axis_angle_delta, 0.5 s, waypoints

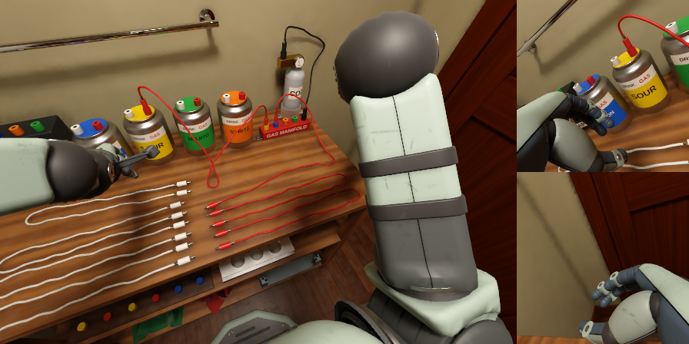R 496 -502 167, 90 -7 -42, -16 -97 -18, 26, tips 12 20 104, 20 58 105, 6 59 105, -8 34 55. L 527 137 213, 30 -14 -95, -88 -42 -22, 27, tips 13 -20 104, 20 -59 105, 5 -59 105, -8 -34 56. Base. Head -20 50. Camera 126 -28 583, 60 -22 -77, -35 -94 0

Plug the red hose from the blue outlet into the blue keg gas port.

right position: 0.0 -0.1 0.0; gripper: 2.6; thumb: 0.0 0.0 0.0; index: 0.0 0.0 0.0; middle: 0.0 0.0 0.0; ring: 0.0 0.0 0.0
left position: 0.0 -0.1 0.0; rotation: 0.90 -0.43 0.08 0.1; thumb: -0.1 0.1 0.0; index: 0.0 0.0 0.0; ring: 0.0 0.0 -0.1
base: -1.8 -10.3 -0.1
